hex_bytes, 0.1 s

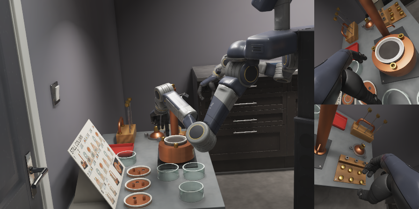R 240 516 2111, -2 100 0, -93 -2 36, 37, tips 15 20 124, 24 72 125, 6 72 125, -10 40 66, -21 39 59. L -11 558 1715, 0 100 0, 25 0 -97, 96, tips 15 12 123, 23 -106 124, 6 -106 125, -10 -40 66, -22 -39 60. Base. Camera 753, -2 24 97, 100 8 0

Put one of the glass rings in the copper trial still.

82C85E923804806759ACD7F378C81A80D85580D80D84481980080080D8008008267E68A38FC80D8098A2000800800800800800800800800800800800800800800800800800800
